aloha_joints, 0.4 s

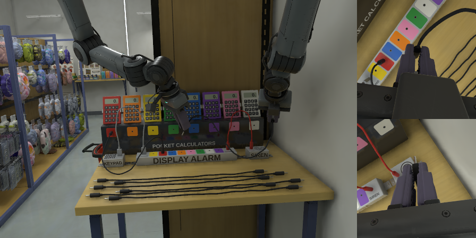R joints 66 41 -123 82 7 -13 -90, 561 -189 962, 58 40 -71, 52 -85 -5, 10. L joints 23 20 -91 100 26 -81 54, 330 1 948, 45 4 -89, -14 -98 -12, 10. Torso joints 669. Base. Camera -306 -734 1185, 62 75 -22, 76 -65 -4
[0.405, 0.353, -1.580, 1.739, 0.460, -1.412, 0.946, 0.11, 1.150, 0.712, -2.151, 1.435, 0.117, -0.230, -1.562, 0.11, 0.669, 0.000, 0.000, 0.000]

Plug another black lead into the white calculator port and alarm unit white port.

[0.616, 0.278, -1.839, 1.555, 0.687, -1.282, 1.101, 0.00, 1.177, 0.558, -2.162, 1.208, 0.061, 0.082, -1.648, 0.00, 0.669, 0.000, 0.000, 0.000]
